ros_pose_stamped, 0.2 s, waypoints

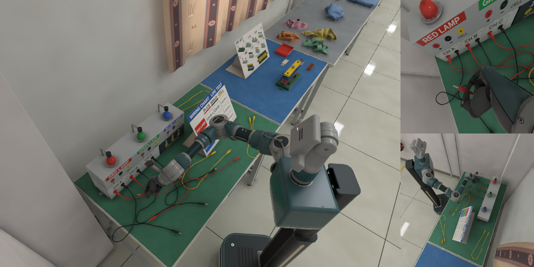R 635 -82 134, 46 65 -60, 28 -75 -59, 1, tips 19 35 106, 19 56 108, 6 45 62, -10 43 56, -22 42 51. Base. Camera 403 467 1249, 0 -65 -76, -100 -5 5
pose: {position: {x: 0.6353, y: -0.0816, z: 0.1335}, orientation: {x: -0.894, y: -0.050, z: -0.278, w: 0.347}}
gripper: {position: 0.0007}
thumb: {thumb_x: 0.0187, thumb_y: 0.0349, thumb_z: 0.1059}
index: {index_x: 0.0186, index_y: 0.0563, index_z: 0.1081}
middle: {middle_x: 0.0064, middle_y: 0.0448, middle_z: 0.0623}
ring: {ring_x: -0.0102, ring_y: 0.0430, ring_z: 0.0562}
little: {little_x: -0.0219, little_y: 0.0416, little_z: 0.0506}
base: {forward: 0.0000, left: 0.0000, turn_left: 0.000}

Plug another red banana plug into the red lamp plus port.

pose: {position: {x: 0.6562, y: -0.0853, z: 0.1373}, orientation: {x: -0.891, y: 0.034, z: -0.294, w: 0.345}}
gripper: {position: 0.0000}
thumb: {thumb_x: 0.0187, thumb_y: 0.0389, thumb_z: 0.1049}
index: {index_x: 0.0196, index_y: 0.0503, index_z: 0.1051}
ring: {ring_x: -0.0105, ring_y: 0.0424, ring_z: 0.0560}
little: {little_x: -0.0215, little_y: 0.0417, little_z: 0.0505}
base: {forward: 0.0001, left: 0.0001, turn_left: 0.000}
